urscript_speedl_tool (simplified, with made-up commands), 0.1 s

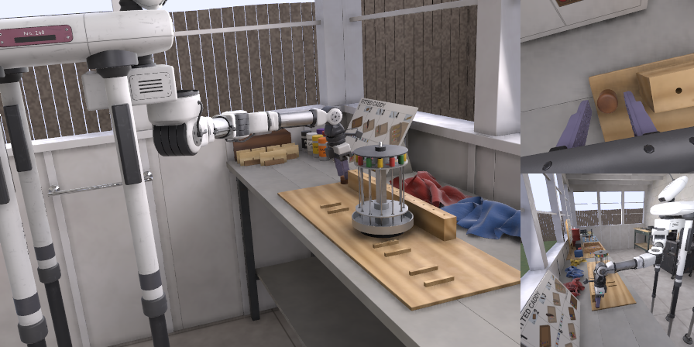R 264 492 1720, 17 98 5, 28 0 -96, 45. Base. Camera 1376, -2 26 97, 100 8 0

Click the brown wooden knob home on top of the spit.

speedl(in_tool([-0.005, -0.001, 0.026, 0.00, 0.00, 0.00]), a=5)
rq_move(150)
set_base([0.000, 0.000, 0.00])
